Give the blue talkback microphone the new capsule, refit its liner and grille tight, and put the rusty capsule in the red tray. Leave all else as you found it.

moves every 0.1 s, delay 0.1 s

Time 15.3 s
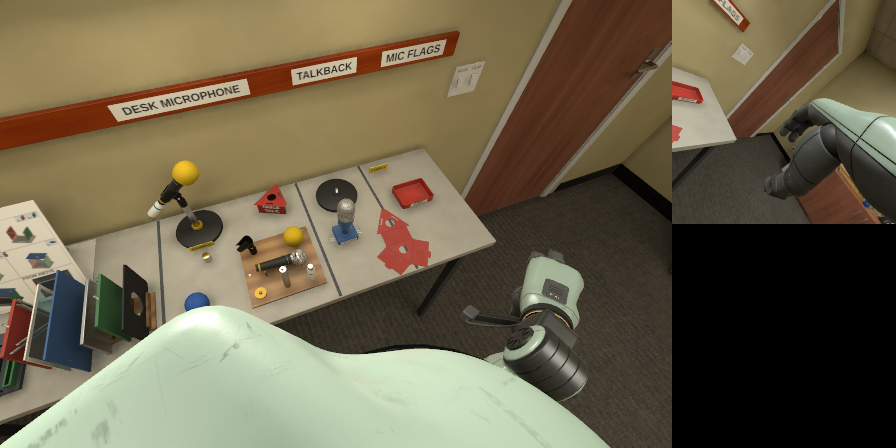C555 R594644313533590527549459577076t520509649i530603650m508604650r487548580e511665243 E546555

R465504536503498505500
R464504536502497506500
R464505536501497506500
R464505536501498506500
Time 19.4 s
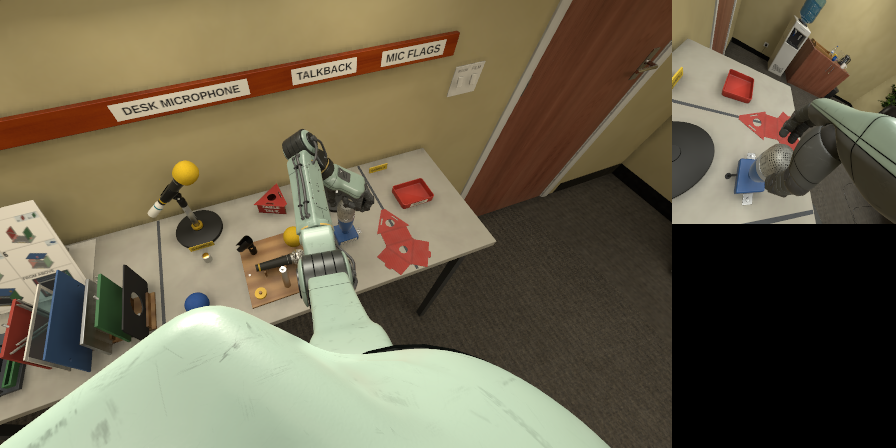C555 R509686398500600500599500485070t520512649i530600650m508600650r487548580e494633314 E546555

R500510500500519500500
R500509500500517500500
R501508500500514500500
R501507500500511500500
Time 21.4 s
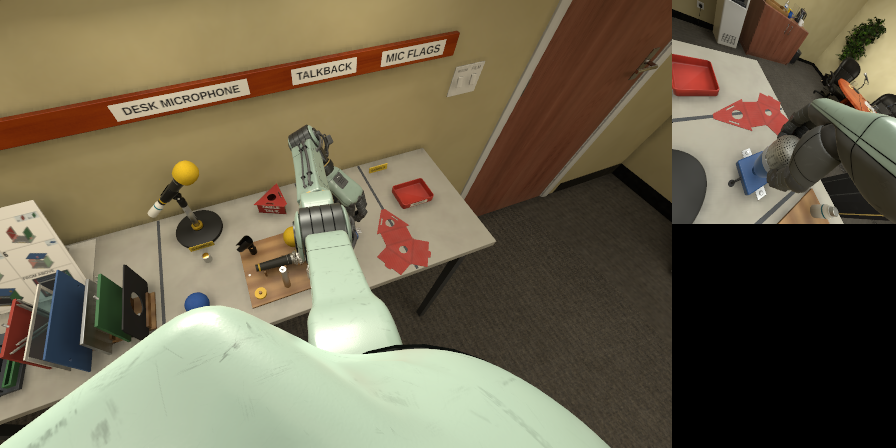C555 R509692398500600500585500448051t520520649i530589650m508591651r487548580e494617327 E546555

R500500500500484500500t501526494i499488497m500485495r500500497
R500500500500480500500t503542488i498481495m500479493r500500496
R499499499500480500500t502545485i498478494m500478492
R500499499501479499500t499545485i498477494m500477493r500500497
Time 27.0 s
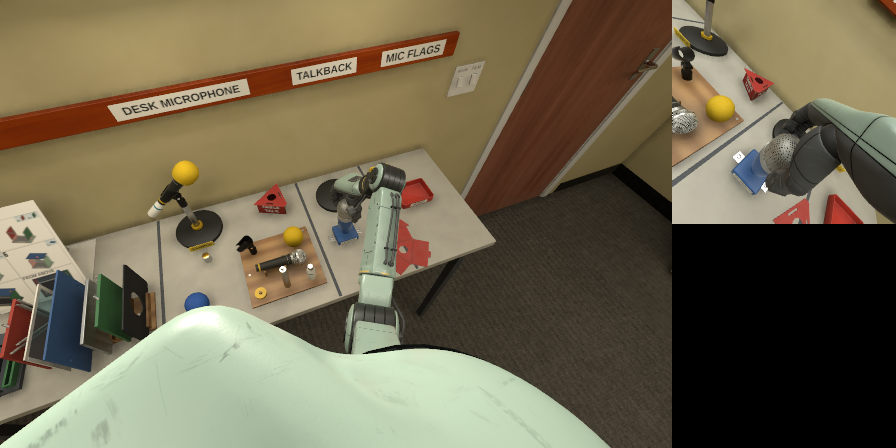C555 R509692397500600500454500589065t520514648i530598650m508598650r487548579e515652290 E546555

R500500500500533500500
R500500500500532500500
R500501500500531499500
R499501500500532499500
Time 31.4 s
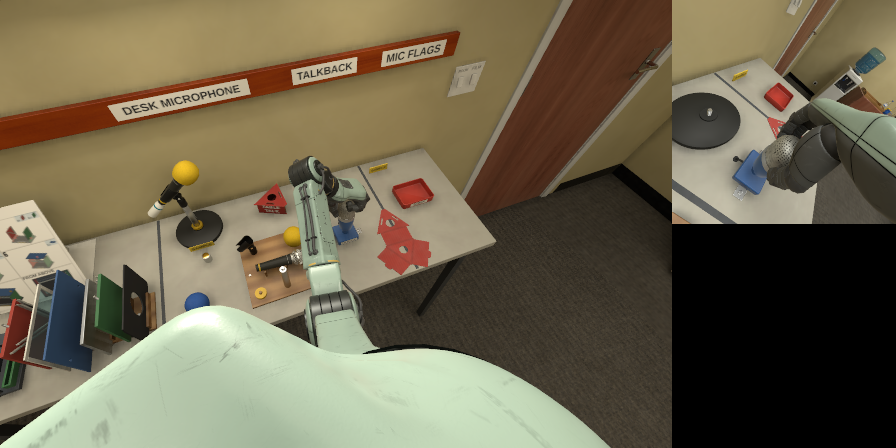C555 R508692397500600499587500550047t521522649i531588650m508589650r487549572e498648297 E546555

R502499500500465500500t500529493r500501497
R502499500500466501500
R502499500501467501500
R502499500501467501500t499529493r499501498
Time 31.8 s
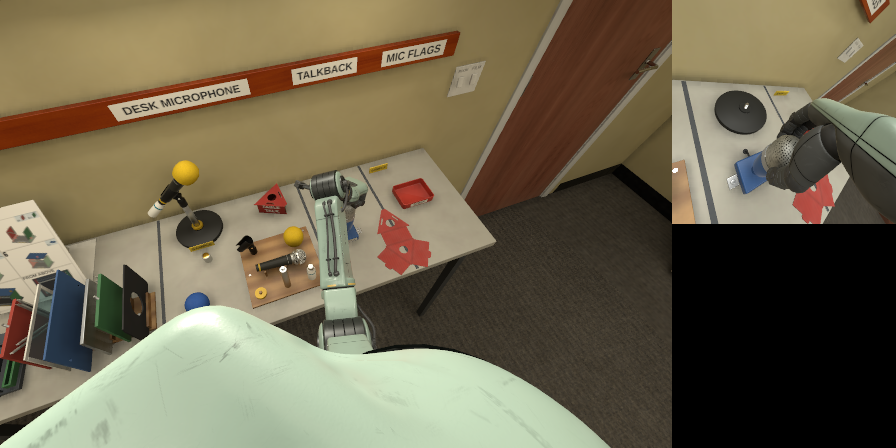C555 R508692397501600499543500591047t522522649i531588650m509589650r487550569e505655285 E546555

R503499500501468501500
R503499500500469501500
R503499501500469501500
R503499501500468501500
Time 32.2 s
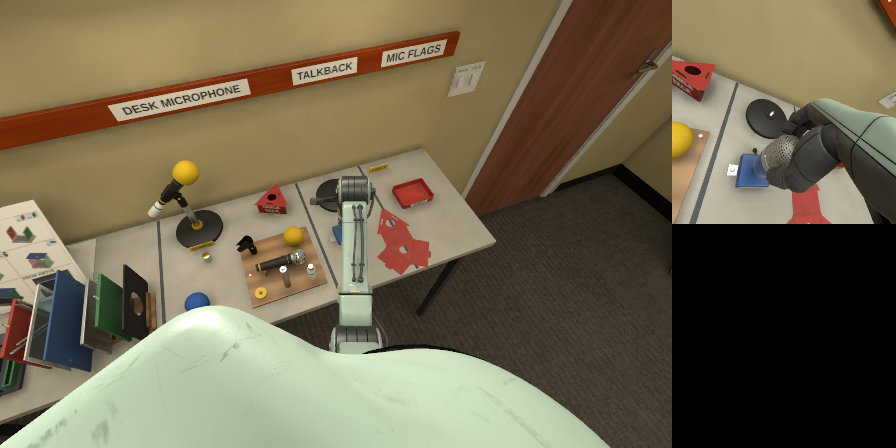C555 R508692397501600499501501600047t522522649i531588650m509589650r486551567e509656284 E546555

R503498501500468501500
R503498501500468501500
R503498501500467501500
R503498502500465501500t498528493
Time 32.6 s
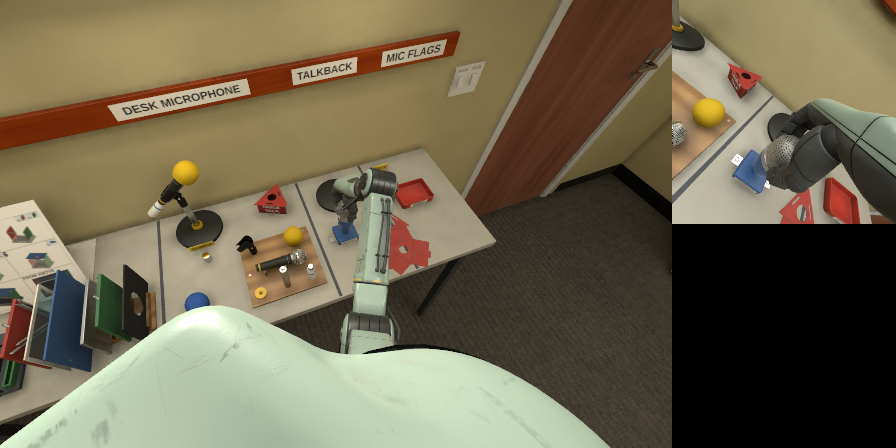C555 R508691397501600500452500588047t522522649i531588650m509589650r486551567e515653288 E546555

R503498502500464501500
R503498502499463501500
R503498502499464501500
R502498502500466501500
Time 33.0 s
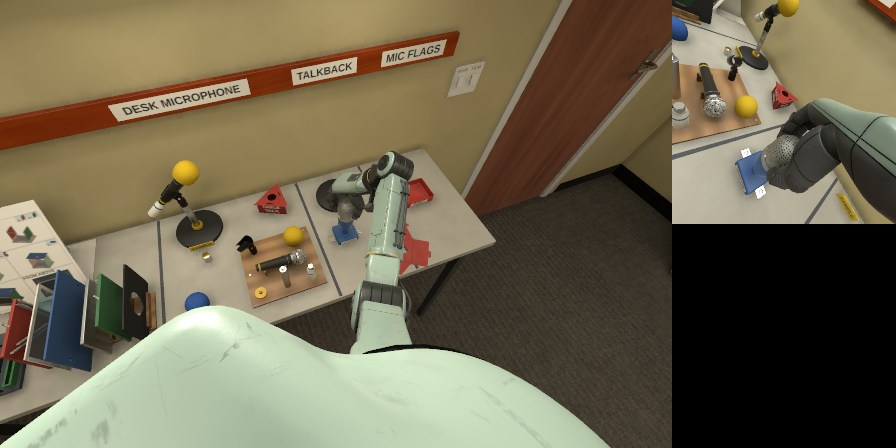C555 R508691397501600500413500549047t522522649i531588650m509589650r486551567e520645301 E546555

R502498503500467500500
R502497503499472500500
R502497503499478500500
R502498503499481500500
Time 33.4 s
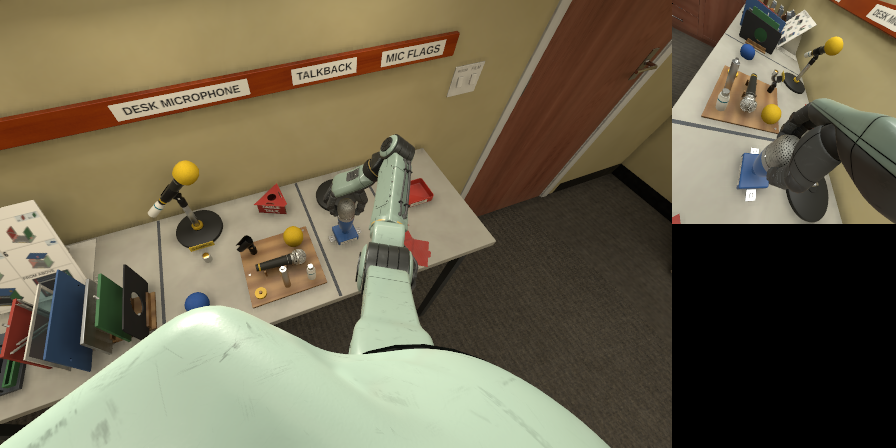C555 R508691397500600500400500500047t522522649i532588650m509589650r486551567e523629318 E546555

R502498503500481500500
R502497503500481500500t497528493
R501497503499487500500
hold
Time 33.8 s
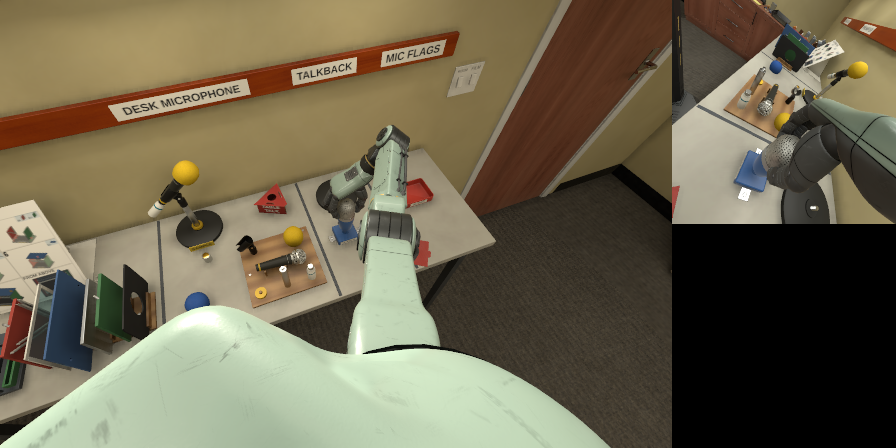C555 R508691397500600500403500476047t521523649i532588650m509589650r486551567e523619325 E546555

hold
R501499503t497524495i498488498m499487497
R501500503500502500500t499510499i499495500m500494499
R501500503500503500500t501500500i500501500m501500500
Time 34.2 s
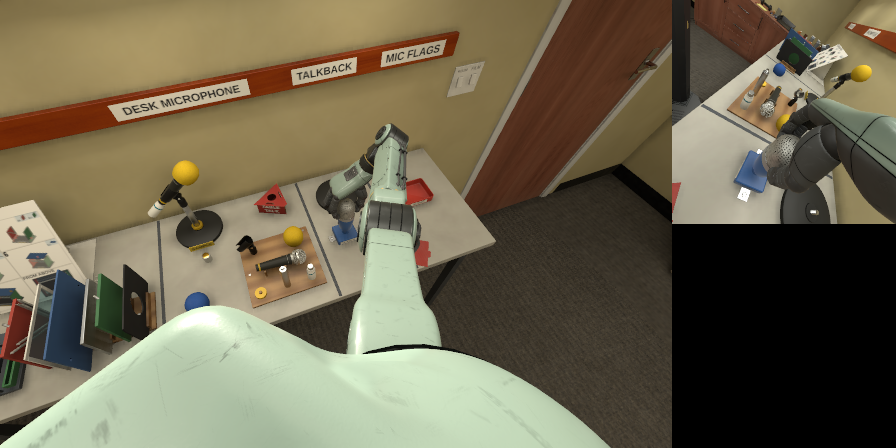C555 R508691397500600500403500474048t521523649i531588650m509590650r486551567e523616328 E546555

Rt500499500m500501500
R501501502500502500500
R501501501500504500500t499499500i500500499m499500500
R501500501499511500500t500498500i500501500m500501500
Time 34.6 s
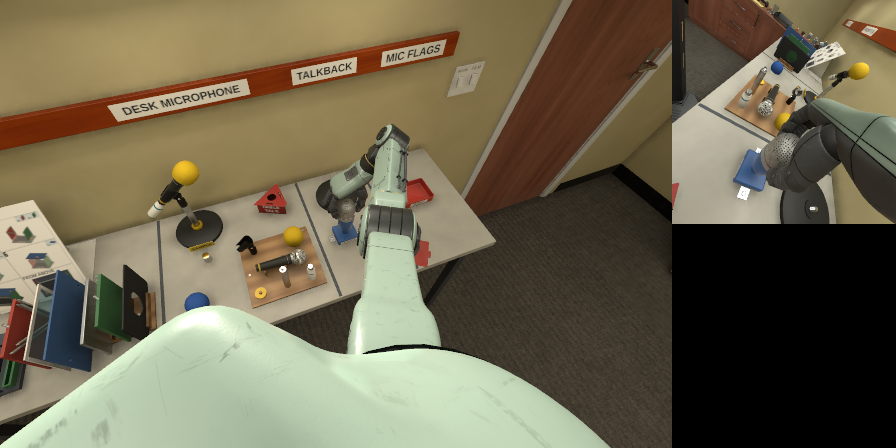C555 R508692397500600501403500477052t522521649i532591650m509592650r486551567e523617326 E546555

R500499500499517500500t499494500i499505500m500505499r500499502
R500499499500520500500t499493500i499507500m500507499r500499506
R500500499500521500500t499495500i499506500m500505500r501499506
R500500499500521500500t499498500i499503500r501499507
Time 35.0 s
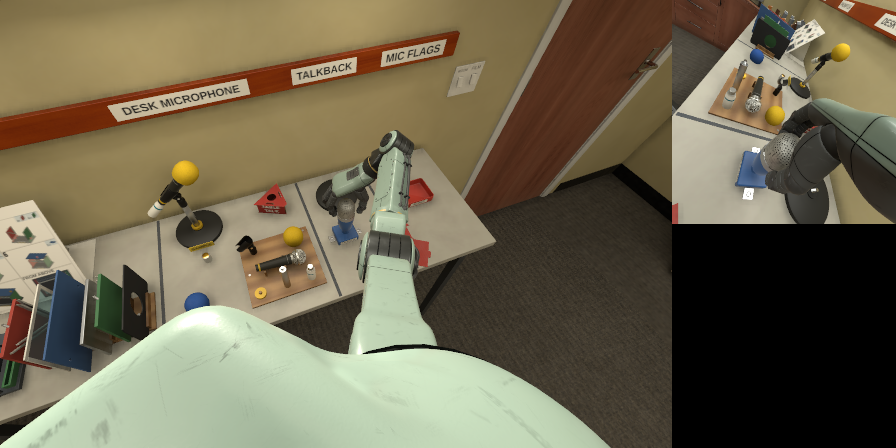C555 R508691397500600500400500507065t521514649i531598650m509598650r486550572e523631316 E546555

R500501500500526500500t499500500i499500500r500499506
R500501500500531500500i500499500r500499506
R500500499501533500500r500499504
R500500499501535500500
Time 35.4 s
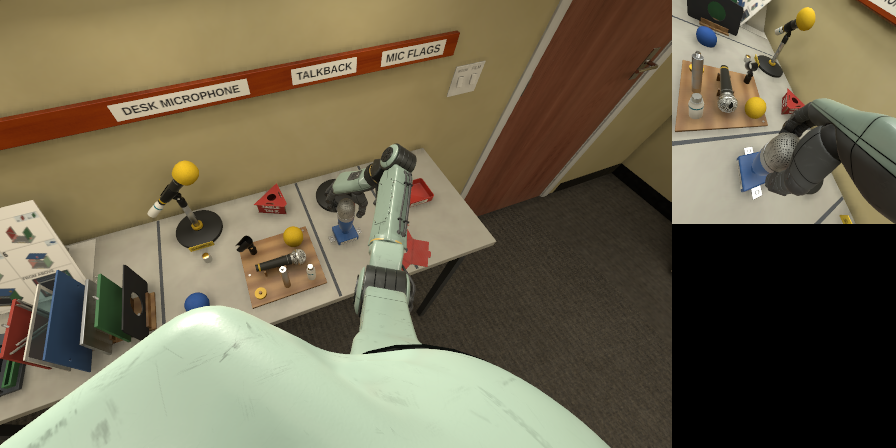C555 R509692397500600499411501545065t520514649i531598650m509598650r486549578e522640307 E546555

R500500500500536500500
R499500500500536500500
R499501500501534500500
R500501500501533499500
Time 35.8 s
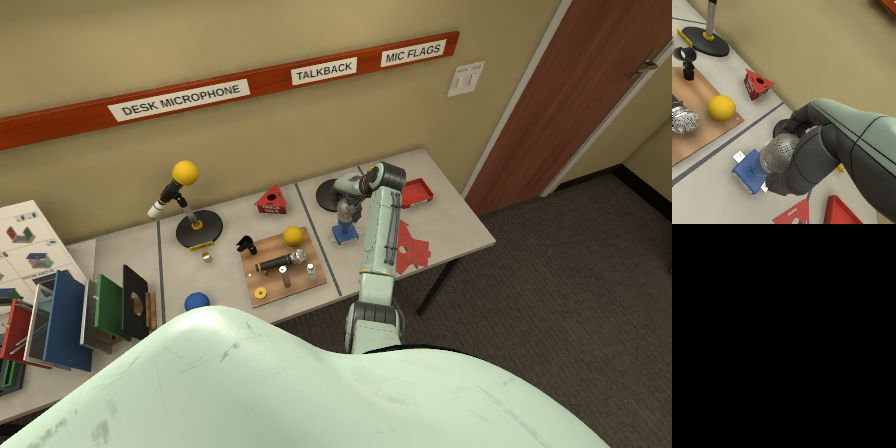C555 R509691397499600500453500588065t520514649i531598650m509598650r487548580e515652290 E546555

R500500500500532499500
R499500500500532500500
R499501500500532500500
R500501500500532499500
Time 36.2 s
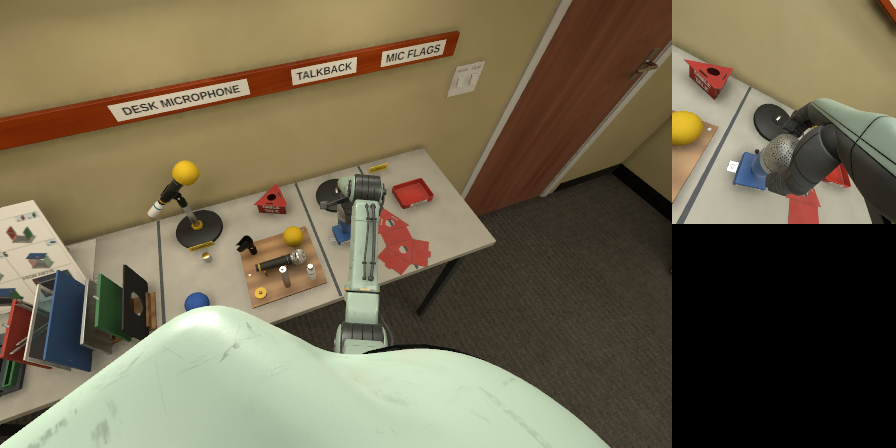C555 R508691397499600500501500600065t520514649i531598650m509598650r487548580e510656284 E546555

R500500501500532499500
R499500501500531499500
R499501500499531499500
R500501500499533500500
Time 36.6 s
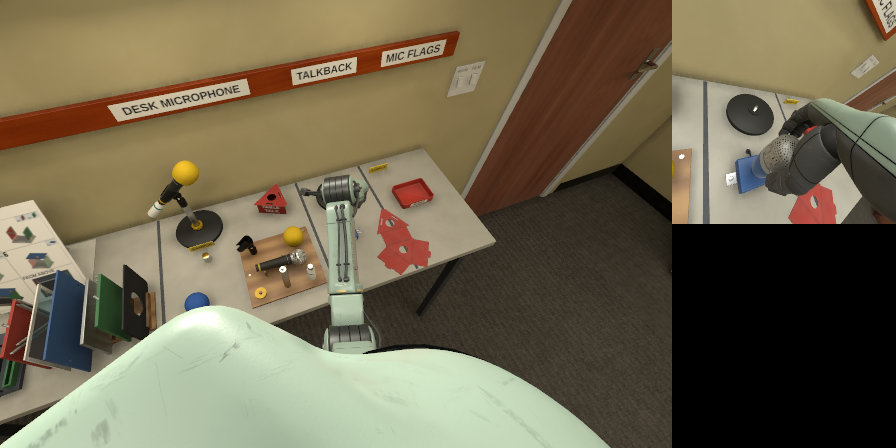C555 R509691397500600501549500587065t520514649i531598650m509598650r487548580e505655285 E546555

R500501500499534500500
R499500501499535499500
R499500500499537499500
R500500500499538499500
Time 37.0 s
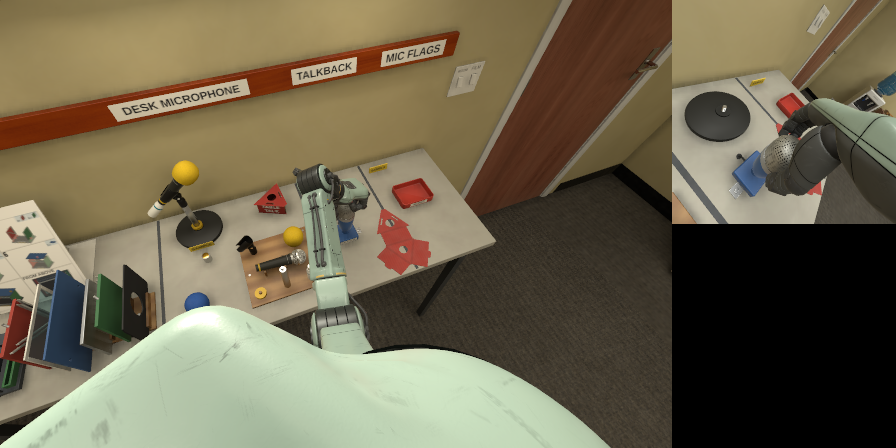C555 R509692397500600501587500549065t520514649i531598650m509598650r487548580e499650295 E546555

R500500500499538500500
R499500500499536500500
R499500500498534500500
R500499500499531500500
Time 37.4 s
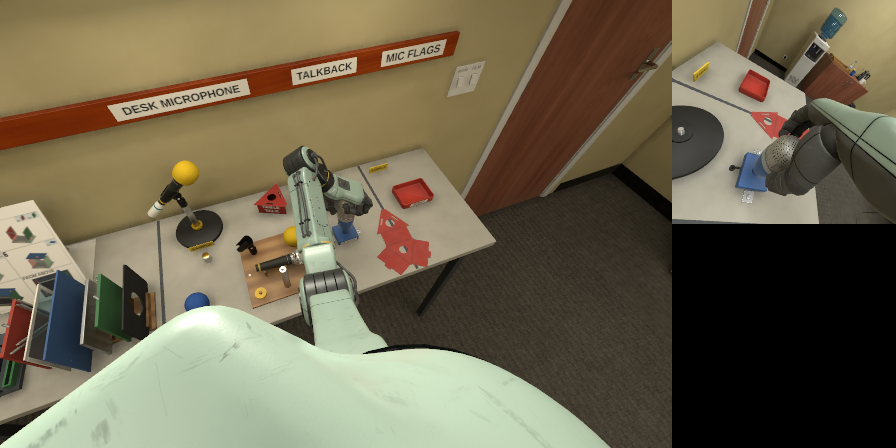C555 R508692397500600501600500502065t520514649i531598650m509598650r487548580e495641306 E546555

R501499500499525500500
R500499500499519500500
R500499500500517500500
R500499500500517501500
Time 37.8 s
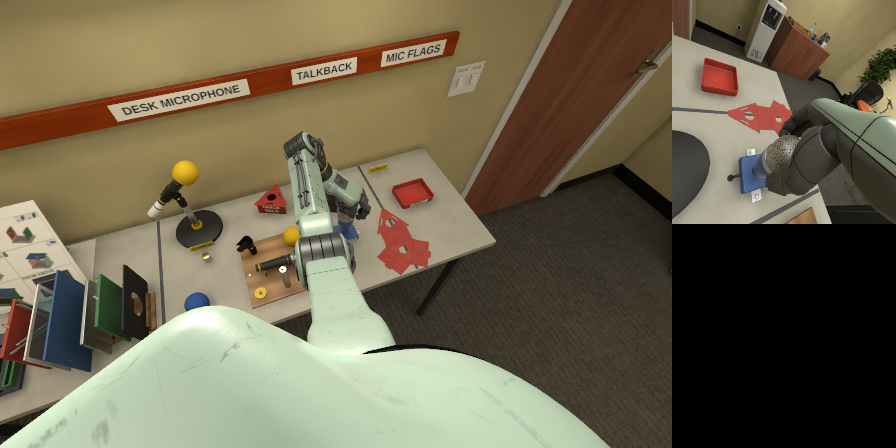C555 R508692397500600500594500465065t520514649i531598650m509598650r487548580e494628318 E546555

R500499500499517501500
R500499500499515500500
R501500500500508500500
hold
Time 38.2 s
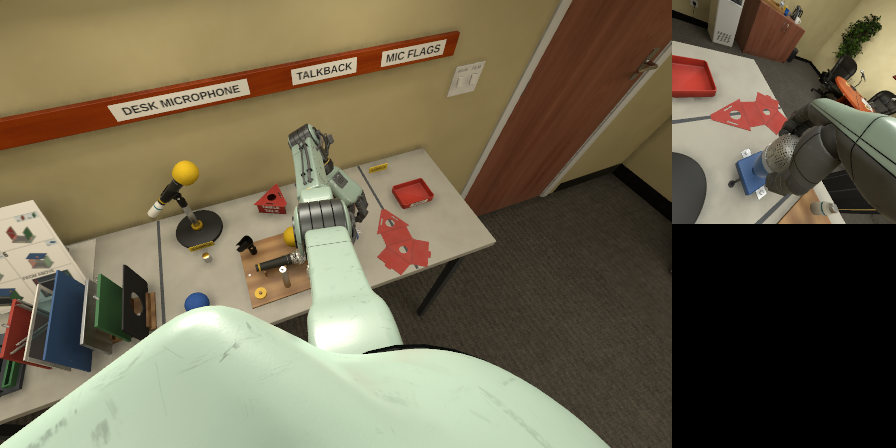C555 R509692397500600500583500444065t520514649i531598650m509598650r487548580e494614328 E546555

R500499499500500500500
hold
Rt500502500i500498500m499497500
R500501500500499500500t500505500i500495500m499494500
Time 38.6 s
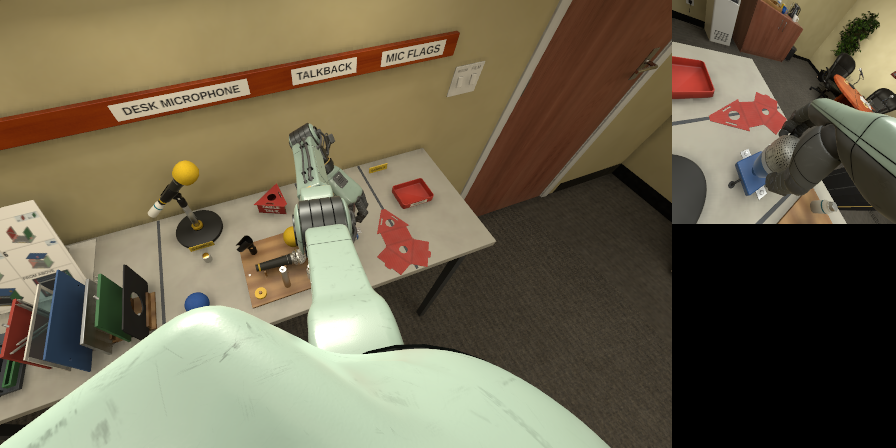C555 R509691397500600500583500444064t520515649i531597650m509598650r487548580e494614329 E546555

Ri500495500
R500500500500499500500t500504500i500495500m500494500
R500499500500498500500t500504500i500495500m500494500
R500500500500498500500t500504500i500495500m500494500
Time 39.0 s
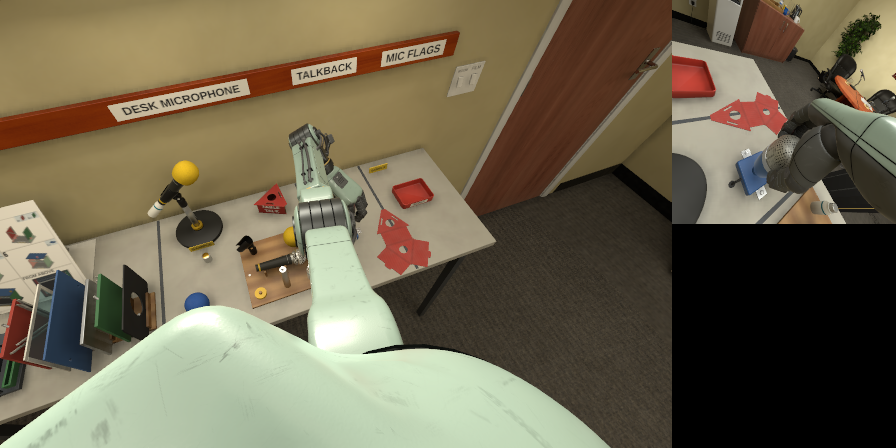C555 R508692397500600500584500445053t520520649i531591650m508591650r487548580e494615328 E546555

R500500500500497500500t500499500i500495500m500500499
R500500500500490500500i500499500
R500500500500483500500t500511498i499496499m500493498r500500499
R500500500500481500500t501522496i499490498m500487497r500500496
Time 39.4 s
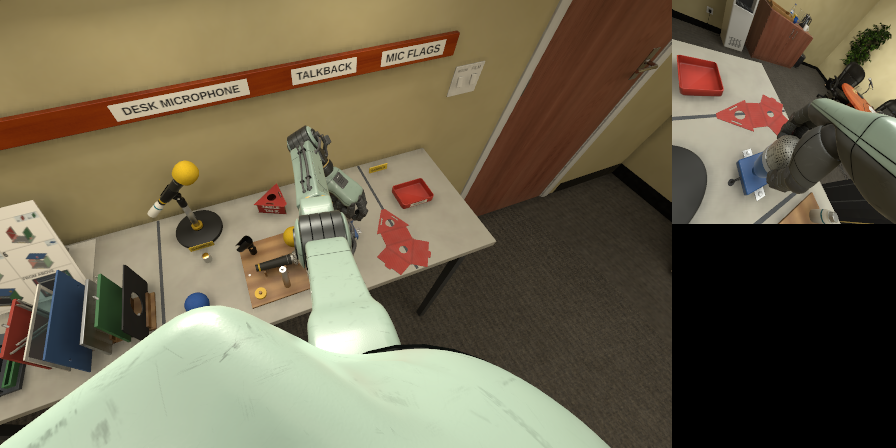C555 R509692397500600500589500455052t520519649i531589650m508591650r487548580e494620325 E546555

R500500499500481500500t501529494i499486497m500485496
R500499499500480500500r500500496
R500499499500476500500t501529494m500485496r500500497
R500499499501470500500r500500497
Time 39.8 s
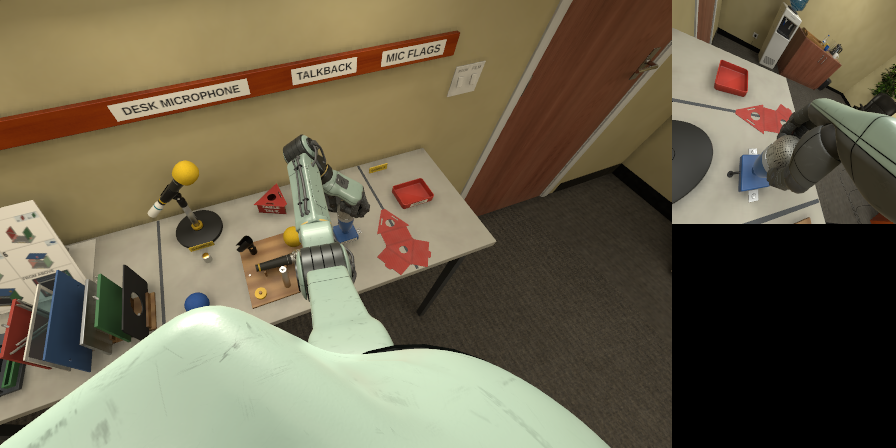C555 R508692397500600499600500490047t521521649i531587650m508588650r487548575e494635312 E546555

R500499499501467500500r500501497
R501499499500464500500r500501497
R501499499500462500500
R501499499501462500500t500529493r500501497
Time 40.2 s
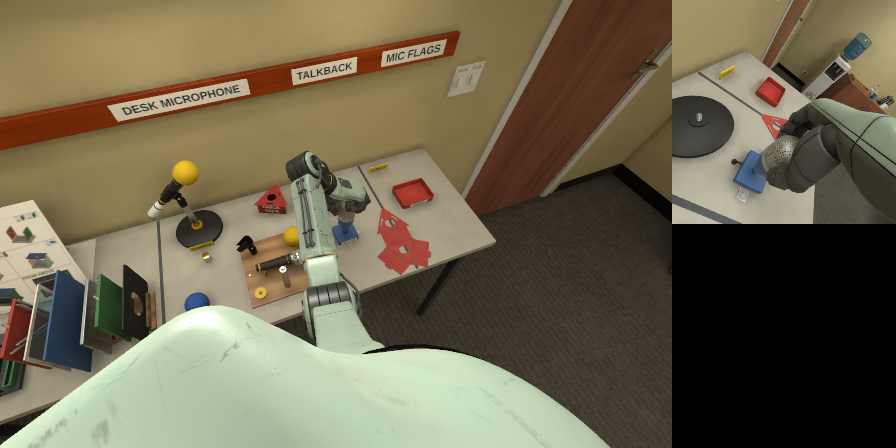C555 R508691397500600499593501537047t522521649i531587650m508588650r487549571e497645300 E546555

R501499499501463500500
R502499499501464500500
R502499499501465501500t499529493r500501498
R502499499500467501500
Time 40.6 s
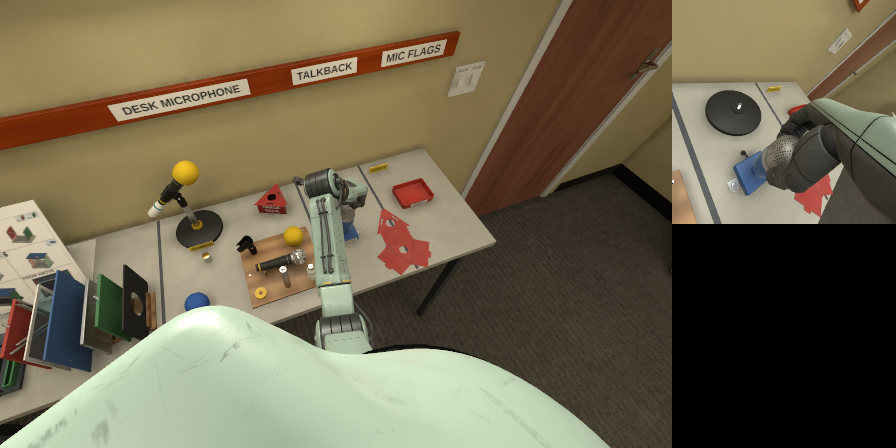C555 R508691397500600500552500585047t522522649i532587650m508588650r487550568e504655286 E546555

R502499500500468501500
R503499500501469501500
R503498500501469501500
R503498500500468501500
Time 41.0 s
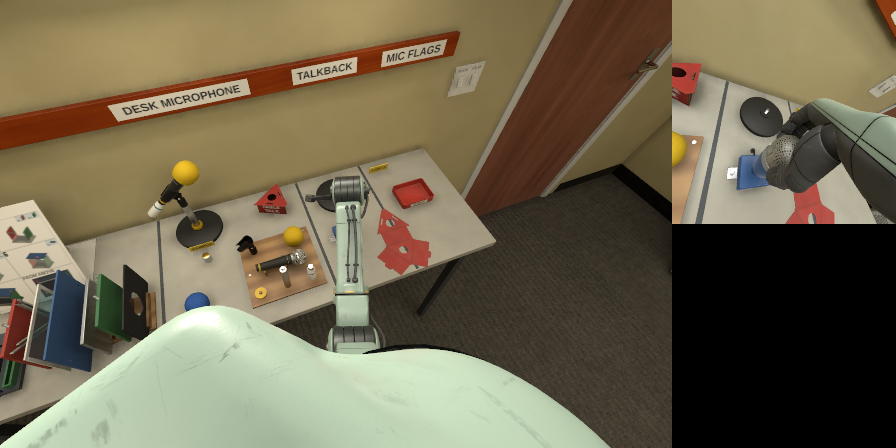C555 R508691397501600500512500599047t522522649i532587650m508588650r487551567e508656283 E546555

R503498501500468501500t498528493r500501500
R503498501500468501500
R503498501500468501500
R503498501500467501500
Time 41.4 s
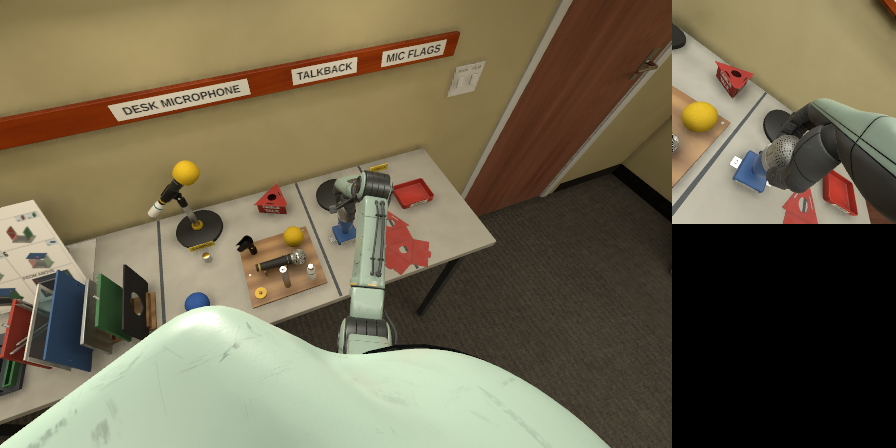C555 R508691397501600500457500590047t522522649i532587650m508588650r486552567e515653289 E546555

R503498502500465501500
R503498502499464501500
R503498502499463500500
R503497502500464500500t497528493
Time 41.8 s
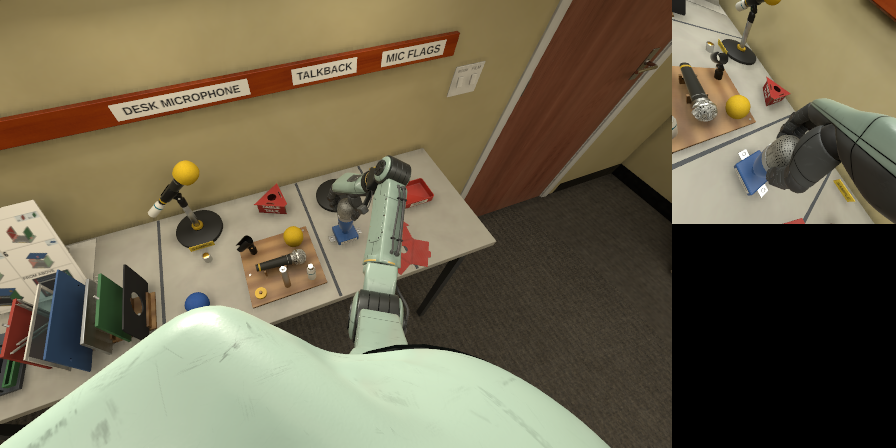C555 R508691397501600500420500560047t522522649i532587650m508589650r486552567e519648298 E546555

R503497503500465501500
R503497503499468501500
R502497503499473500500
R502497503499478500500
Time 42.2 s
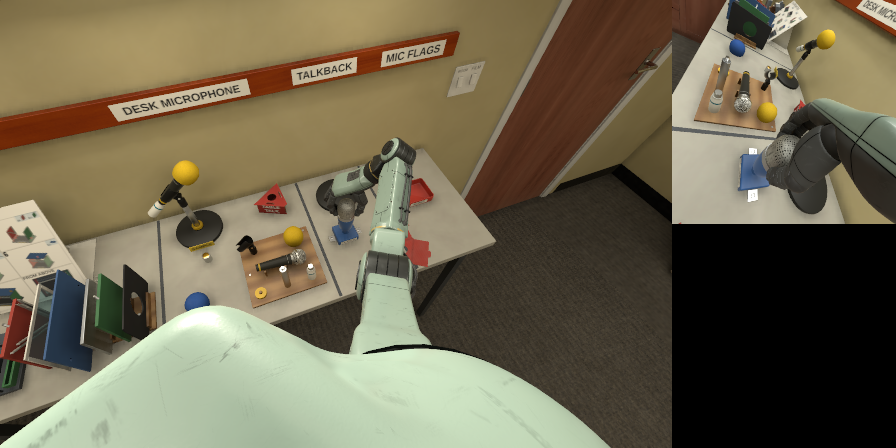C555 R508691397500600500400500508047t522522649i532587650m508589650r486552567e523632315 E546555

R502497503500481500500
R502497503500481500500
R501497503500481499500
R501497503500488499500
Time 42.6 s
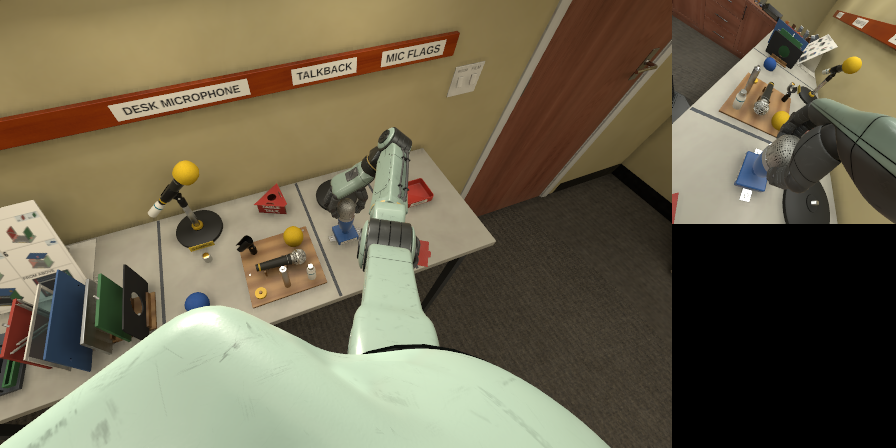C555 R508691397500600500403500477047t521522649i532587650m508589650r486552567e523619325 E546555

hold
hold
R501499503500501500500t497522495i498489498m499487496
R501500503500502500500t499508499i499496500m500495499
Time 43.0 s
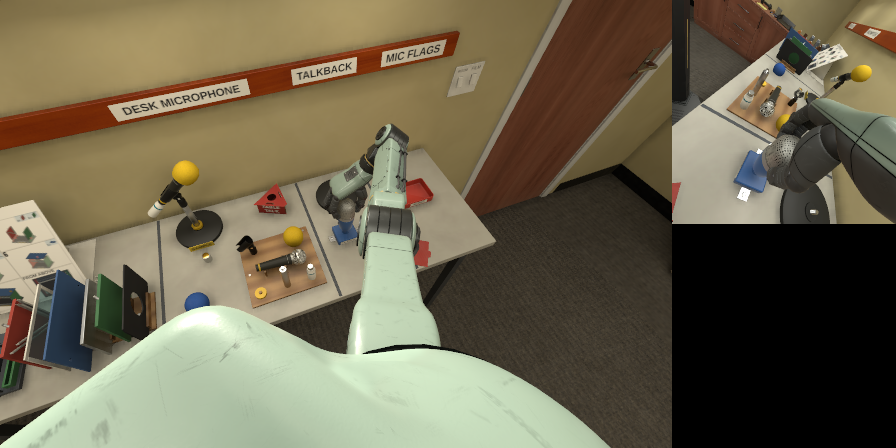C555 R508691397500600500403500474047t521522649i532587650m508589650r486552567e523617327 E546555

Rt500499500i500501500m500500501
R501500503500502500500m500501500
R501500503499503500500t500499500
R501500502499504500500t499499500i499500500m500500499
